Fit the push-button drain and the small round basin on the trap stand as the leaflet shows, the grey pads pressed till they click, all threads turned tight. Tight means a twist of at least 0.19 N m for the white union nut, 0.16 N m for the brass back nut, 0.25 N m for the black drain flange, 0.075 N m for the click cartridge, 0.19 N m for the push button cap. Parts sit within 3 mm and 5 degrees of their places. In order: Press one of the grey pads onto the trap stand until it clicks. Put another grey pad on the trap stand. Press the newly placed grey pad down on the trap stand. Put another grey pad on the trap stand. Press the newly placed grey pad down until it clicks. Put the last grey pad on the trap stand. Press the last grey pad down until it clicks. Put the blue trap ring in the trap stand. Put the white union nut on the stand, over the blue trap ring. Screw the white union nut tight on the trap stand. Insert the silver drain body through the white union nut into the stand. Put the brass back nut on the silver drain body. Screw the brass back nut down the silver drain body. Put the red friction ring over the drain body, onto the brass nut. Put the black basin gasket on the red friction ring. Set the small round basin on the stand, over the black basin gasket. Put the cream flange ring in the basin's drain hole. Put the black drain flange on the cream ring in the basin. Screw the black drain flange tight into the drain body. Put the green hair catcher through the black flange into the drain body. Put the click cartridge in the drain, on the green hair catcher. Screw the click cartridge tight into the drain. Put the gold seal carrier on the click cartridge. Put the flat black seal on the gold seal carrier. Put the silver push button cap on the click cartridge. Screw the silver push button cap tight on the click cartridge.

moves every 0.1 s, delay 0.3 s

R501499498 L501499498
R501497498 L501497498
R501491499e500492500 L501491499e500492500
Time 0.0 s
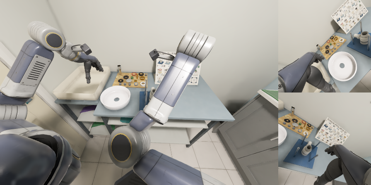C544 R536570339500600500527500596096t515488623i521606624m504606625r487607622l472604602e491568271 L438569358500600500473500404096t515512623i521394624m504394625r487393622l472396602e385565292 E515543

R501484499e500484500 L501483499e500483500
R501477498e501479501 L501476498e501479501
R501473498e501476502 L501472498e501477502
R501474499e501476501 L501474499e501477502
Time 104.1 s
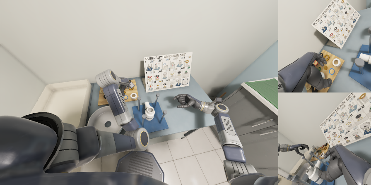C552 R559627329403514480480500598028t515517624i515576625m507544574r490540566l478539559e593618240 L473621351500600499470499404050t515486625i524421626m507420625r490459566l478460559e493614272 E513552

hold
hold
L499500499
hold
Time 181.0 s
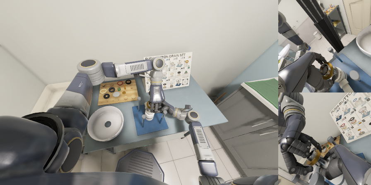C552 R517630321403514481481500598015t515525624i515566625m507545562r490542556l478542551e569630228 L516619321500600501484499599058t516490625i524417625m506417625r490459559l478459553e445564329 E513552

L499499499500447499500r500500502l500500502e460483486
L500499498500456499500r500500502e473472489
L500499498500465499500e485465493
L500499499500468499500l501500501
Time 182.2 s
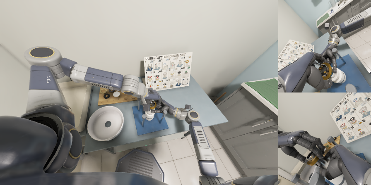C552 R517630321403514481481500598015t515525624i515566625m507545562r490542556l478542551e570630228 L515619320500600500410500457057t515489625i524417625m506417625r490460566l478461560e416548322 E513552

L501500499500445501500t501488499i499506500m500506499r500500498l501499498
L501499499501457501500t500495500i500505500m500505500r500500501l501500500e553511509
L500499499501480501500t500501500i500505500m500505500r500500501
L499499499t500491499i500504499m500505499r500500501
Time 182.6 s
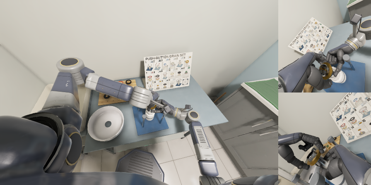C552 R517630321403514481481500598015t515526624i515566625m507545562r490542556l478542551e571630228 L516619320501600499459500409054t515488625i524419625m506418625r490460566l478461560e429561327 E513552

Lt502474495i499510498m499511497r500500497l500500498
Lt504460488i498516497m499516495
Lt504465490r500500497l501500497
L500500499500515500500t503468491i498517497m500518495r500500497l501500497
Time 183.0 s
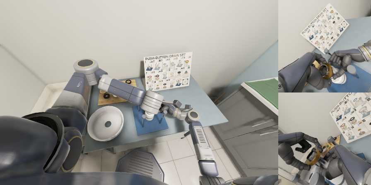C552 R517630321403514481480500598015t514526624i515566625m507545562r490543556l478542551e570630228 L516619320501600500486500401048t515485624i524423625m507421625r490460566l479461560e442564329 E513552

L499500499500538500500t502472493i498516498m500516496e455489493
L498500499500550500500t500477495i499513498m500513497r500500497l500500498
L497500499500550500500t500481496i499510499m500511498r500500497l500500498e445487484
Re500501501 L498500499500546500500t499485497i499508499m501508498l500500498e459481485
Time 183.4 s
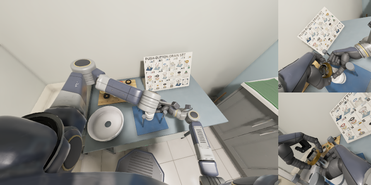C552 R517630321403514481481500598014t515526624i515566625m507545562r490543556l478542551e570630228 L516619320500600500469500405045t516482624i524423625m506421625r490460562l479461556e439564329 E513552

L500500500500540500500t499488498i499506499m501507499r500499497l500499498e474477488
L500500500499535500500t499490499m501506499l500499498
L500499500499533500500t499488498m500507498
L500499501500532499500t500483497i499508499m500509498r500499499l500499499
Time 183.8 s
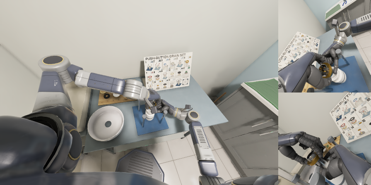C552 R517630321403514481481500598015t515526624i515566625m507545562r490543556l478542551e570630228 L516619320499600501414500449046t516483624i524423626m506421625r490460559l479461553e419556323 E513552

L500500500500532499500t500481497i499509499m500510498e498511500
L500499500500532499500t500480496r499499499l500499499
L501499500500533500500m500510498r499499499l500499499e508522505
L500500500499540500500
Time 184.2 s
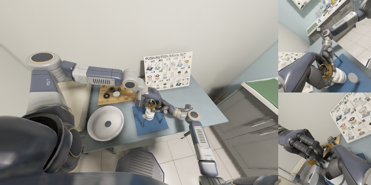C552 R517629321403514481481500598015t515526624i515566625m507545562r490543556l478542551e570630228 L516618321499600500400499496046t516483624i524423625m506422625r490459557l478459552e414552321 E513552

L501500499499548500500t500482497r500499499e531523512
L501500499500553500500
L501500499500556500500e552504515
L501499499500558501500t499483497i499508499m500509498
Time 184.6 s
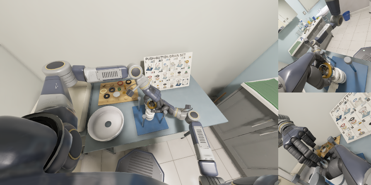C552 R517630321403514481481500598015t515526624i515566625m507545562r490543556l478542551e570630228 L516619321500600500414500550046t516483624i524423625m506421625r490458556l478458551e418562323 E513552

L501499499500557501500t499485497i499507499m500508498e558494508
L501499498500540500500t499493499i500503499m500504499
L500499498500517501500t500501500i500499500m500499500
Lt500501500i500498500m500498500
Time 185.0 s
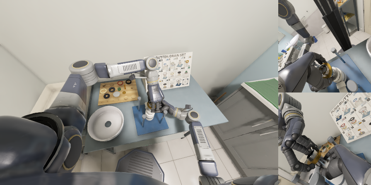C552 R517630321403514481481500598015t515526625i515566625m507545562r490543556l478542551e570630228 L516619321500600500481500598046t516483624i524423625m506422625r490457555l478458551e438565328 E513552

Lt500502500i500497500m500497500
hold
Li500498500
L500500499501483500500t500503500i500497500m500498500
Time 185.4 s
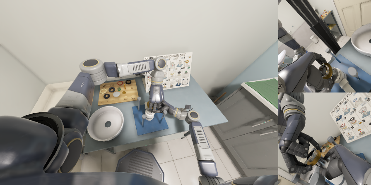C552 R517630321403514481481500598015t514526625i515566625m507545562r490543556l478542551e570630228 L516619321500600500506500600050t517486624i524421625m506420625r490457555l478458551e448564329 E513552

L500500499501459500500e461504497
L498500499500446499500
L497499499500443499500t499501500r500501504l500501504e443501488
L498499499500444499500l500501503
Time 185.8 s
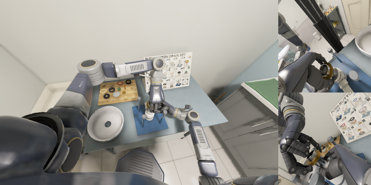C552 R517630321403514481481500598015t515526624i515566625m507545562r490543556l478542551e569630228 L516619321499600501487499599055t517488624i524418625m506418625r490457555l478458551e445565329 E513552

L499499499500446500500r500502507l501502506e458485486
L500499499500452499500r500501503l500501502e468475488
L500500499500461499500l501502503e482466492
L500500499500467499500r500500502l501501503
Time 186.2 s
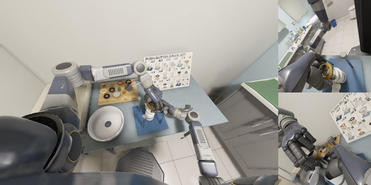C552 R517630321403514481481500598015t514526624i515566625m507545562r490543556l478542551e570630228 L516619321499600500417499556058t516490624i524417625m506417625r490458559l478459554e423565325 E513552

L499500499500470500500i499500500r500499503
L499500498500471500500r500500502e504475499
L500500497500471500500t499499500r500500502l500500501e503499502
L500499497500471500500e500525504
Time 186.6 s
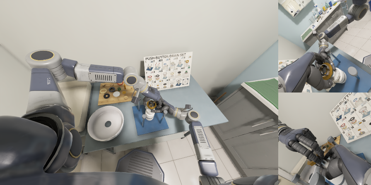C552 R517630321403514481481500598015t514526624i515566625m507545562r490543556l478542551e570630228 L516619321500600500400500501058t516490624i524417625m506417625r490459563l479461558e415550321 E513552

Re504502501 L501499499500471499500e502542504
L501499501501465500500e511552507
L500499500501457501500
L500499500501451500500t500498500i500501500m500501500
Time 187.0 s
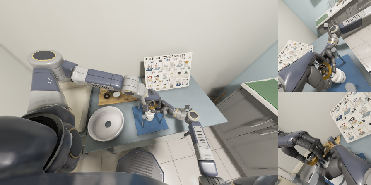C552 R517631321403514481481500598015t514526624i515566625m507545562r490543556l478542551e570630228 L516620320500600500409499459057t515489624i523417625m506417625r490459565l479461559e415551322 E513552

L501500499501447500500t501491499i500505500m500504499r500500499l500499499
L501500499500453501500t500495500m500505500r500501501l500499500e557513510
L500500498500474501500t500496500i500505500m500505500
L499499499501492501500t500495500i500502500m500502500
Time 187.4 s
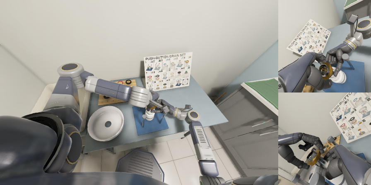C552 R517630321403514481481500598015t514526624i515566625m507545562r490543556l478542551e571630228 L516619320501600500454500411056t515488624i523418625m506418625r490459565l479461559e427566326 E513552

Lt501479496i499508499m500508498r500499498l501500499
L498500499500500501500t503465490i499515497m500515495r500500497l501500497
Lt503464489i498518497m499517495
L500500499500509500500t503467490i498519497m499518495r500500497
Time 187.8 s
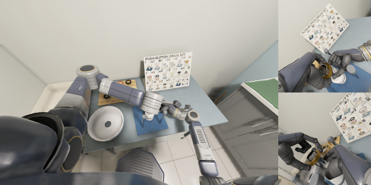C552 R517630321403514481480500598015t514526624i515566625m507545562r490543556l478542551e570630228 L516619320501600500486501401049t515484624i524421625m506420625r490460566l478461559e441570328 E513552

L500500499500531500500t502471492i498517497m500517496r500500497l500500498e462491496
L498500500500548501500t501474494i499514498m500514497l500500498
L497500500500552500500t500478495i499512498m501511497r500500497l500499498e442487484
L498500499499550500500t500483497i499509499m500509498l501499498
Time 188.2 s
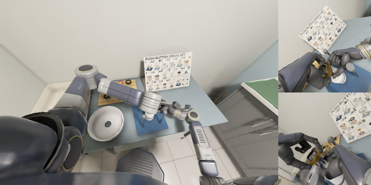C552 R517630321403514481481500598014t515526624i515566625m507545562r490543556l478542551e570630228 L516619320500600500474500403045t516481624i523422625m505421625r490460562l479461556e440570328 E513552

L499500499499544500500t499487498i499507499m500507499r500499497l500499498e467476488
Re501500501 L500500500500538499500t499488498m500506499l500499498
L500500500500535499500i500506499r500499498
L500500500499535499500t500484497i500507499m500508498l500499498
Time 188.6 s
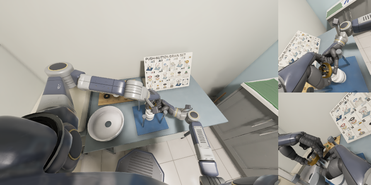C552 R517630321403514481481500598015t515526625i515566625m507545562r490543556l478542551e571630228 L516619320499600500415499447046t516482624i523422625m506421625r490460559l479460554e419564323 E513552

L500499500499535499500t500481497i499509499m500509498r499499499
L500499500500535499500t500479496i499510499m500510498e508516503
L501500500500538500500r499499499
L501500500500545500500r500499499e525520510
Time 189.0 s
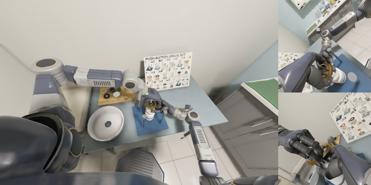C552 R517630321403514481481500598014t515526624i515566625m507545562r490543556l478542551e571630228 L516619321499600500400499498046t515483624i524423625m506421625r490459557l478458551e413558321 E513552

L501500499500551500500r500498499
L501500499500555500500e546507515
L501500499499557500500t500481496
L501499499499558501500e558495511
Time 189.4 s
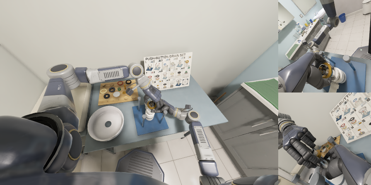C552 R517630321403514481481500598014t515526625i515566625m507545562r490543556l478542551e571630228 L516619321500600501418499557046t515483624i524423625m506421625r490458556l478458551e419566323 E513552

L501499498500552501500t500487498i499506499m500507499
L501499498500531500500t500496500i500502500m500502500
L501499498500511500500t500501500i500499500m500499500
Lt500502500i500497500m500497500
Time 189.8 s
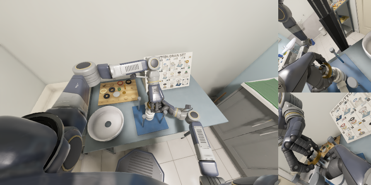C552 R517630321403514481481500598015t515526625i515566625m507545562r490543556l478542551e570630228 L515619321500600500488500599046t516483624i524423625m506421625r490457556l478458551e440567328 E513552

Lt499501500
hold
Lm500501500
hold
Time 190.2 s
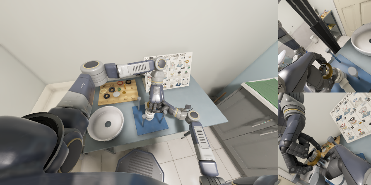C552 R517630321403514481481500598015t514526625i515566625m507545562r490543556l478542551e570630228 L516619321500600500506500600051t517486625i524421625m506420625r490457556l478458551e448566329 E513552

hold
Rt501526491i504477492 L499500499500476500500t499501500i500497500m500498500e478501499
Rt503537484i506467485m500500501 L498500499500451500500t499501499
Rt503538483i506466484 L497500500500443500500i500498500e444505491
Rt504539483i506464483 L498500500500443499500t500502500r500501502l500501501
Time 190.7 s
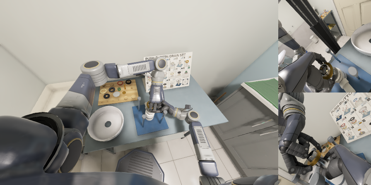C552 R517630321403514481481500598015t514526625i515566625m507545562r490543556l478542551e570630228 L516619321500600500506500600052t516487625i524420625m506420625r490457556l478458551e449566329 E513552

L499499499500444499500l500500502e450495485
L499499499500446499500r500503504l500501503
L500499499500454499500r500502506l501502506e472472490
Re502500501 L500499498500462499500l500501504
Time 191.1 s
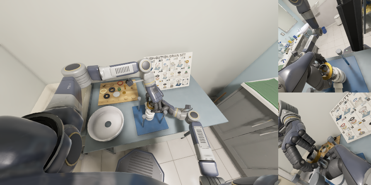C552 R517630321403514481481500598014t514527624i516566625m507545563r490543556l478542551e571630228 L516620321499600501434499575056t515488624i524417625m506418625r490457556l478458551e427567326 E513552

L499499499500466499500r500500504
L499500499500467499500r500500502l500500502e497477497
L499501498500468500500r500500502e499502500
L500499498500469500500r500500502e501527503
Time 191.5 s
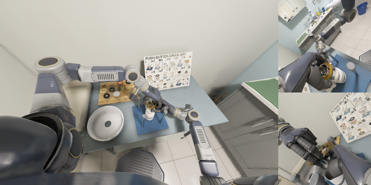C552 R517630321403514481480500598014t514527624i516566625m507545563r490543556l478542551e571630228 L516619321499600500401499514057t515490624i524417625m506418625r490460562l478460556e414555321 E513552

L501499499500469500500l501500501e505543503
L501500499500464500500r500500501e516553504
L500500500501456500500l501500501e532545508
L500499500501449501500t500498500i500501500m500501500l500501501
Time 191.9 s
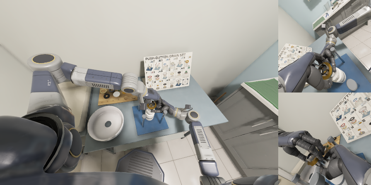C552 R517630321403514481481500598014t514527624i516566625m507545563r490543556l478542551e571630228 L515620320500600500406500466057t515490624i524417625m506418625r490460565l478460558e414556321 E513552

L500499499500445501500t500491499i499505500m500504499r500500499l500501500e562515515
L500500499500452501500t500495500i500505500m500505500r500500501l500500501
L500500499501474501500t500495500i500505500m500505500r500500501
L499500498t501495500i500502500m500502500r500500501
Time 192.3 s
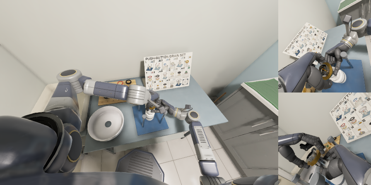C552 R517630321403514481481500598014t514527624i516566625m507545563r490543556l478542551e571630228 L516619321500600500445500417057t515490624i524417625m506418625r490460566l479461559e426574324 E513552

L498500499500499501500t502479497i499509499m500508498r500500497l500500498
Lt504465490i498516497m500515495
Lt504463489i498518497m500517495l501500497
L500500499500509500500t504466490i498519496m500518495r500500497l501499497
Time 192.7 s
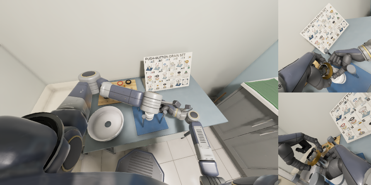C552 R517630321403514481480500598014t514527624i516566625m507545563r490543556l478542551e570630228 L515619321501600500486500401049t515485624i524421625m506421625r490460567l479461560e441577326 E513552

Rt505538484i506465484m500500499 L499500499500531500500t503470492i498518497m500516496r500500497e462488497
L498500499500548500500t502475494i499515498m500513497l501500498
L498500499500551500500t502479496i499512499m500511498r500500497l500500498
L499500499500549500500t501484497i499510499m500508498l500500498e454485485
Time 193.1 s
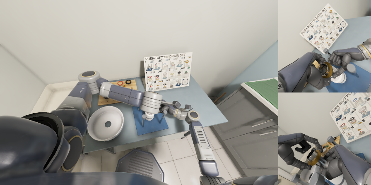C552 R517630321403514481481500598014t514527624i516566625m507545563r490543556l478542551e571630228 L516620320500600500481500402045t515482624i524421625m506422625r490460563l479460557e439577326 E513552

Rt505537484i506466485 L500500498499543500500t501487498i499508499m500507499r500499497l500500498e468467491
L500500498499537500500t501489498i499507499m500506499r500499497l500499498e483453497
L500500498499534499500t501488498i499508499m500507499l500499498e495453498
L500500499500532499500t501484498i499509499m500508499r500499498
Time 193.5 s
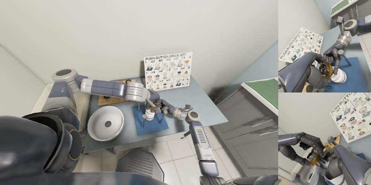C552 R518630321403514481481500598014t514527624i515566625m507545562r490543556l478542551e571630228 L516619321499600500420500440046t515483624i524421626m506422625r490460560l479460554e418570322 E513552

L500500500500532499500t502480496i499511498m500510497l500499499
L500500500499533500500t501479496i499512498r499498499
L500500499500534500500m500509498
L500499499500541500500i499510499
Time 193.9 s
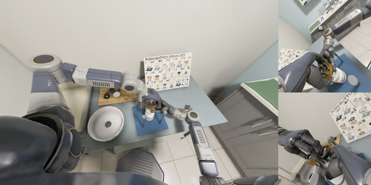C552 R517631321403514481481500598014t515526624i516566625m507545562r490543556l478542551e570630228 L515621321499600501401500489047t515483624i524421625m506422625r490459557l478459552e413555321 E513552

L500499498500548500500e533517513
L501500499500553500500
L501499499500556500500e552504515
L500499498500558500500t501481496
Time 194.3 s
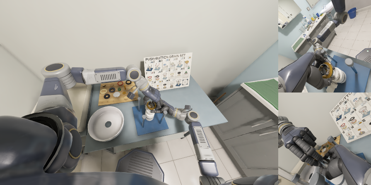C552 R517631321403514481481500598014t515526624i516566625m507545562r490543556l478542551e571630228 L516620321500600500409500542046t516483624i524422625m506423625r490457556l478458551e418565322 E513552

L500500498501557500500t501483497i499509499m500508498e556493508
Rt505536485i505467486 L500499498501540501500t500492499i500504499m500503499
L500499499501517501500t499500500i500499500m500499500
Lt500501500i500498500m500498500
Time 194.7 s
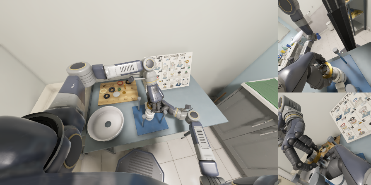C552 R517630321403514481480500598014t515526624i517566625m507545562r490543556l478542551e571630227 L516619321500600500470501595046t516483624i524422626m506423625r490457556l478458551e438567328 E513552

Rt505535486i506469487 Lt500502500i500497500m500497500
Rt504533487i505470488
Rt504532487i505471488
Rt504532488 L499500499500483500500t500502500i500498500m500497500
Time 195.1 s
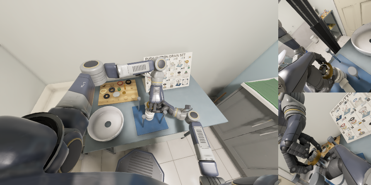C552 R517630321403514481481500598014t515526624i515566625m507545562r490543556l478542551e570630228 L516620321500600500506500600050t516486624i524421625m506422625r490457556l478458551e448565329 E513552

Rt504534487i502469487 L499500499500459500500r500501502l500501501e462505497
Rt504538484i501465483 L498500500500446500500t499502500r500502506l501502505
Rt505538483 L497500500500443500500r500501505l500501503e444502488
Rt506536485i506466485 L498499499500444499500r500501503l501501506
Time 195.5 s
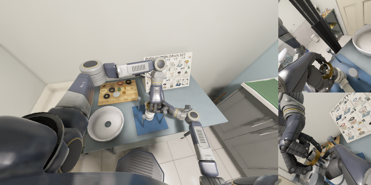C552 R517631321403514481480500598014t516526624i520566626m507545562r490543556l478542551e570630228 L516620321500600500496500600053t516487624i524418625m506419625r490457556l478458551e445566329 E513552

Rt505535486i505468486 L499499499501446499500r500500502e455487485
L500499499500451499500r500500502l501501504e467472488
Rt505533487i506470487e501500501 L500499499500460499500r500500502
L500500499500466500500r500500502e493465496
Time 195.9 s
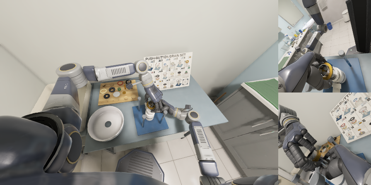C552 R517630321403514481481500598014t515527624i516566625m507545562r490543556l478542551e571630228 L516620321499600500423499564057t515489624i524417625m506417625r490459561l478460555e423566324 E513552

Rt504532488i505471488 L499500498500468500500r500500502e497472497
L499499498500469500500r500500502e498495499
Ri505471488e501500501 L500500497500469500500e499521501
Rt504535485i501467485e500502501 L500500499501469500500r500501501e503538502
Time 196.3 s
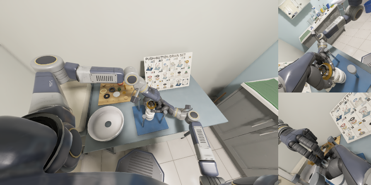C552 R517630321403514481481500598014t516527624i515566625m507545562r490543556l478542551e571630228 L516620321499600500400499505057t515489624i524417625m506417625r490459564l479461559e414553321 E513552

Rt505539483i502464482 L500500500501467500500e511550503
Rt505538484i505465484 L500499500500460500500
Rt505537484i505466484 L501499499500454500500t500498500i500502500m501502500
Rt505536485i505467485 L501499499501449500500t500495500
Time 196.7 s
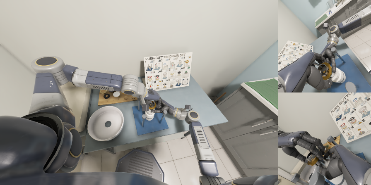C552 R517630321403514481481500598014t515527624i517566626m507545562r490543556l478542551e570630228 L515620320499600500408499460057t515489624i524417625m506417625r490459566l479461559e414559321 E513552

Rt505535486i505468486 L501500499501446501500t500498500
Rt505534486i505469486 L500500499501462501500t500495500i500505500m500505500e547510507
Ri504469487 L499500498501485501500t500496500i500505500
Ri504468486 L498500499t500499500i500502500m500501500
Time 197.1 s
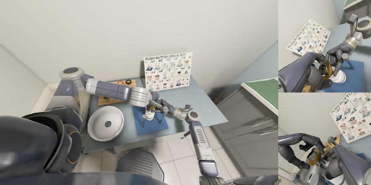C552 R517630321403514481481500598014t515527624i515566625m507545562r490543556l478542551e570630228 L516619320501600499454500411054t515487624i524419625m507418625r490460566l479461559e429572326 E513552

Rt505535486 Lt501487498i499506499m499506498r500500499l500500499
Lt502472494i498513498m499513497r500500497l500500497
Rt506534486i506469487 L500500498499501501500t503462488i498519496m499519494
Rt505533487i505470487 L500500499499519501500t503467490i498517497m500517495r500500497l501499497
